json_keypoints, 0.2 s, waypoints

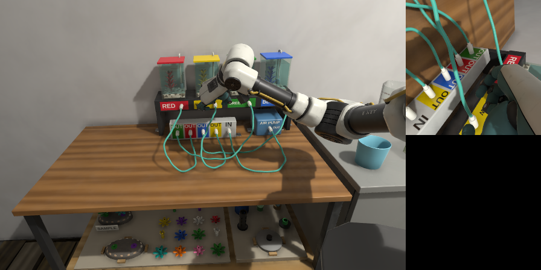R 502 -552 136, 4 -67 -74, 90 34 -26, 26, tips 16 18 107, 17 75 108, 6 43 74, -10 40 66, -22 39 59. Base. Camera 262 221 466, 31 -82 -48, -94 -34 -4
{"arm": {"points": [496.4, -471.9, 224.8, 481.0, -560.2, 141.8, 522.1, -544.5, 130.0], "thumb": [16.4, 18.4, 106.9], "index": [16.6, 74.6, 108.1], "middle": [6.3, 43.3, 74.1], "ring": [-10.0, 40.0, 65.7], "little": [-21.6, 38.8, 59.2]}, "base": [0.0, 0.0, 0.000]}

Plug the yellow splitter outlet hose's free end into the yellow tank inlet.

{"arm": {"points": [487.1, -440.9, 250.4, 471.2, -528.7, 167.0, 512.4, -512.9, 155.1], "thumb": [16.3, 18.1, 106.4], "index": [16.1, 74.8, 108.0], "middle": [6.3, 43.3, 73.8], "ring": [-10.1, 40.0, 65.8], "little": [-21.2, 38.8, 58.4]}}
